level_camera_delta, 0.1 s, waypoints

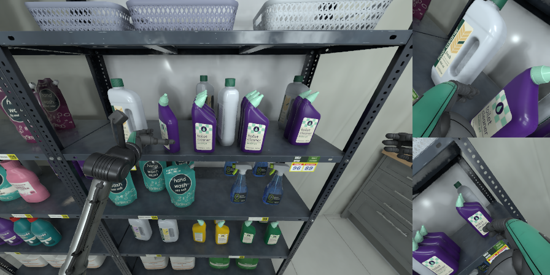R 398 151 234, -79 24 57, 58 0 81, 96, tips 15 -17 120, 22 111 122, 4 111 123, -13 112 119, -28 109 99. L -164 223 439, 60 26 75, 78 0 -63, 96, tips 15 17 120, 21 -110 122, 4 -111 122, -12 -112 119, -28 -109 99. Base. Camera 299, 0 46 89, 100 0 0

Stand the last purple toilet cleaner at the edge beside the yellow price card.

R500500500t500499500i500501499m500501500r500500500l500500500 L517500535500499500500t499501500i500497499m500500500r500500500l500500500 B500500500
